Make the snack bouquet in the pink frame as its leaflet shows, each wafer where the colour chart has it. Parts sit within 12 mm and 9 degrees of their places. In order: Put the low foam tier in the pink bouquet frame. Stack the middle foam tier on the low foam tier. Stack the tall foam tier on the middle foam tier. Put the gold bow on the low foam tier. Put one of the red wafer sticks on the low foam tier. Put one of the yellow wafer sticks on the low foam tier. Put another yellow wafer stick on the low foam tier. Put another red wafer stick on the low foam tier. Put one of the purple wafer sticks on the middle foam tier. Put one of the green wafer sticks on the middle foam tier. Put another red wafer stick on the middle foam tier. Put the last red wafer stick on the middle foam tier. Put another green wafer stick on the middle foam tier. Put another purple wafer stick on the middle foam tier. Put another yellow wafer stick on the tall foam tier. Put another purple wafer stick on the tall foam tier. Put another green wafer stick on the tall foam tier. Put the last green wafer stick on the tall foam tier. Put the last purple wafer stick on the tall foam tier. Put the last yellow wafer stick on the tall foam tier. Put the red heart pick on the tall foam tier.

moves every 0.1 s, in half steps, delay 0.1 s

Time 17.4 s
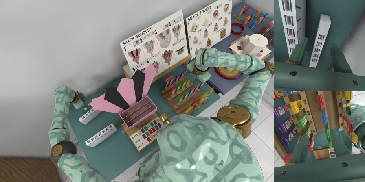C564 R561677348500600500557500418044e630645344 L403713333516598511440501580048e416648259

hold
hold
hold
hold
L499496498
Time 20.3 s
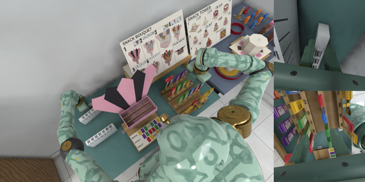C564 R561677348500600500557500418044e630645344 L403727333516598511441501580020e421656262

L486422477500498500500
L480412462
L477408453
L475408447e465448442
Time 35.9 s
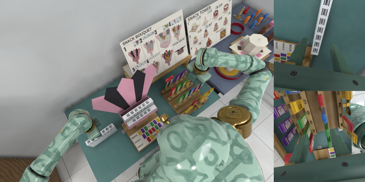C564 R561677348500600500557500418044e630645344 L433690286501600501442500581047e403629220

L497536497
L499512498
hold
hold
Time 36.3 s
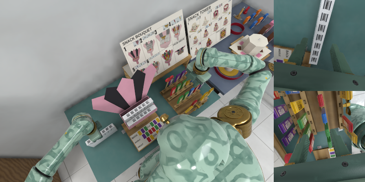C564 R561677348500600500557500418044e630645344 L432697285500600501442500581047e403634220

L502516499
L501536497498500501500
L499548498
L499550498500498500500
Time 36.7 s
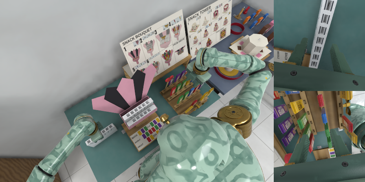C564 R561677348500600500557500418044e630645344 L432702285500600500442500581047e403636220

L499540498
L499528498
L500514500
L500504500
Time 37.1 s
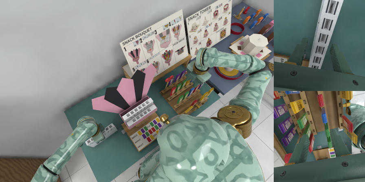C564 R561677348500600500557500418044e630645344 L432711285500600500441500581047e403641221

hold
L499498498500500500473
hold
hold
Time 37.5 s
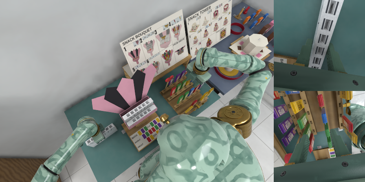C564 R561677348500600500557500418044e630645344 L432711285500600500441500581023e403641221

L502500499500500500497
hold
hold
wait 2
L500474500
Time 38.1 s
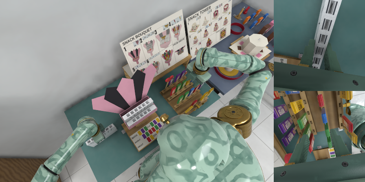C564 R561677348500600500557500418044e630645344 L432711285500600500441500581020e403641221

L500446500501500502500
L504424501
L508410504
L512402505
